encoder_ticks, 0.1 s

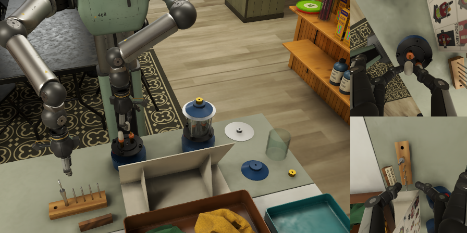R joints 93 28 -119 63 -66 14 -50, 644 -282 210, -1 -1 -100, -100 4 1, 29, tips 0 -24 145, 23 102 129, 0 22 147, -23 98 133. L joints 92 1 -112 89 -69 4 -29, 461 -43 205, -3 2 -100, 88 -46 -4, 17, tips 0 18 145, 23 -91 138, 0 -17 146, -23 -91 138. Torso joints 901. Base. Camera 1596 -135 1146, -75 20 -63, 27 96 -2
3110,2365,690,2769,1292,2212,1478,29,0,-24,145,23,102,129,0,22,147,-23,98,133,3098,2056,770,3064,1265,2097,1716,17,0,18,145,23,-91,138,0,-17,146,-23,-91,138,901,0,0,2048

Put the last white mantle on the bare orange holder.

3110,2364,690,2769,1292,2212,1478,29,0,-25,145,23,103,130,0,23,147,-23,102,129,3098,2061,770,3065,1268,2096,1713,3,0,14,144,23,-92,137,0,-11,145,-23,-91,138,901,0,0,2048
